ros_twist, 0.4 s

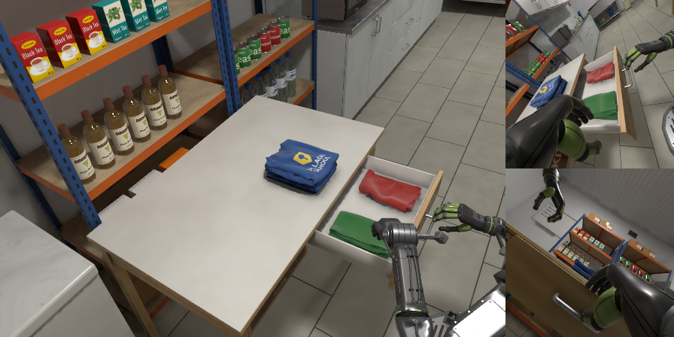R 282 -160 775, 82 20 -53, 51 15 85, 36, tips 15 21 124, 21 72 125, 4 72 125, -12 72 121, -28 75 109. L 369 132 913, 5 -7 -100, -47 88 -9, 40, tips 14 -20 125, 21 -75 125, 4 -74 125, -13 -75 122, -28 -77 110. Base. Camera 206 924 1872, 49 -59 -64, -82 -57 -10

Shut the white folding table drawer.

right_twist: {linear: {x: 0.000, y: 0.014, z: -0.053}, angular: {x: 0.06, y: -0.22, z: -0.35}}
right_gripper: {position: 0.036}
right_thumb: {thumb_x: 0.000, thumb_y: 0.000, thumb_z: 0.000}
right_index: {index_x: 0.000, index_y: 0.000, index_z: 0.000}
right_middle: {middle_x: 0.000, middle_y: 0.000, middle_z: 0.000}
right_ring: {ring_x: 0.000, ring_y: 0.000, ring_z: 0.000}
right_little: {little_x: 0.000, little_y: 0.000, little_z: 0.000}
left_twist: {linear: {x: -0.001, y: 0.001, z: 0.000}, angular: {x: 0.00, y: 0.00, z: 0.00}}
left_gripper: {position: 0.040}
left_thumb: {thumb_x: 0.000, thumb_y: 0.000, thumb_z: 0.000}
left_index: {index_x: 0.000, index_y: 0.000, index_z: 0.000}
left_middle: {middle_x: 0.000, middle_y: 0.000, middle_z: 0.000}
left_ring: {ring_x: 0.000, ring_y: 0.000, ring_z: 0.000}
left_little: {little_x: 0.000, little_y: 0.000, little_z: 0.000}
cmd_vel: {linear: {x: 0.000, y: 0.000}, angular: {z: 0.000}}
